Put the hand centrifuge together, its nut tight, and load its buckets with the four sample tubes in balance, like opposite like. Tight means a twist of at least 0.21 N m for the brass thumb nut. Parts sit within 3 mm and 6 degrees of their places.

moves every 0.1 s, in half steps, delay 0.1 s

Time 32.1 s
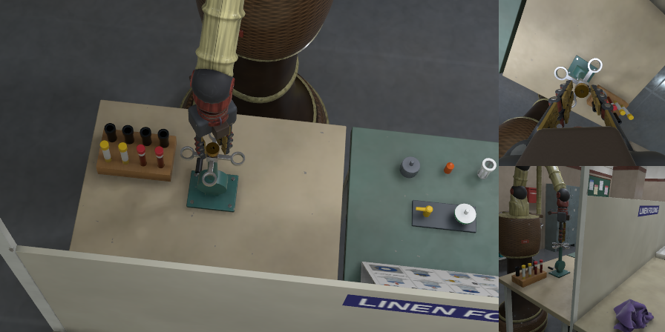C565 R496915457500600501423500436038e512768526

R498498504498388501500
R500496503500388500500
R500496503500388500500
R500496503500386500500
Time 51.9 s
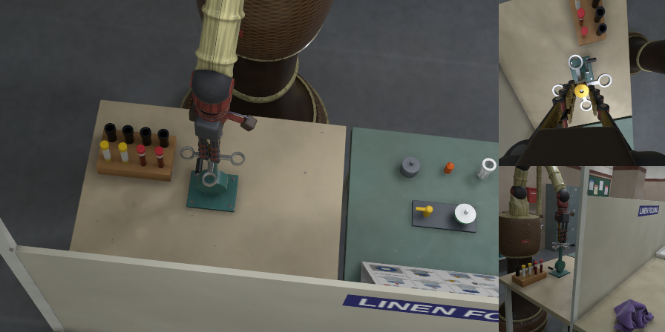C565 R496916457500600501538499592028e512769526

R497496502500612500504
R498496504500612500500
R498496504500606500500
R498496504500568500500
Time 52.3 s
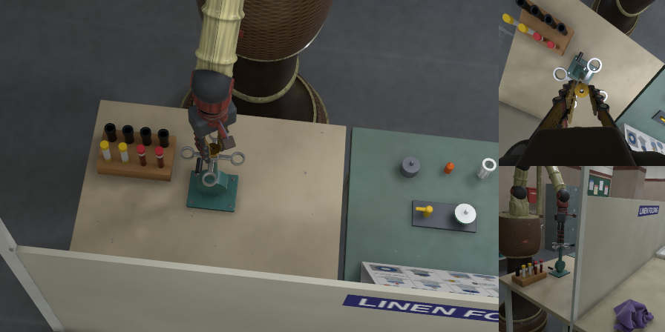C565 R496916457500600500596500527028e511769526

R498496504500526500500
hold
hold
hold
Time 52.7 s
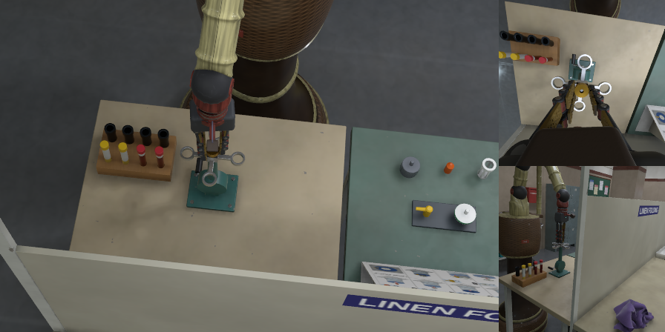C565 R496916457500600500600500506028e511769526

hold
R498496504500500500510
hold
hold
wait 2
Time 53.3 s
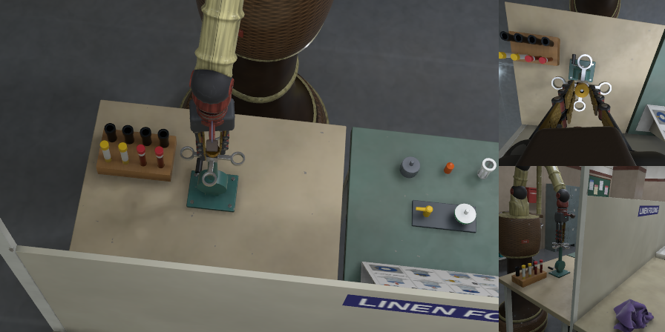C565 R495916457500600500600500506034e511769526

hold
R500498503498474501500
R500498503498432501500
R501496504500400500500
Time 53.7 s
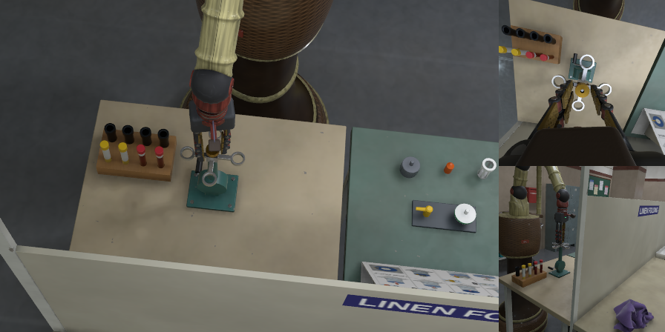C565 R495916457500600500598500519038e512769526

R501496504500388500500
R500496503500388500500
R498496504500388500500
R498496504500388500500
